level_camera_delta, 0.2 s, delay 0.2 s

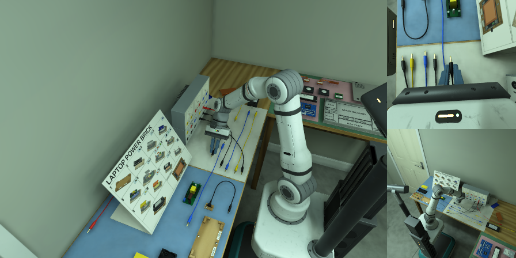R 87 915 825, -19 86 -47, -93 0 37, 9. Base. Camera 965, -1 68 73, 100 1 0

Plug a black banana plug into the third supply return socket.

R499437536500551500491 B500500500
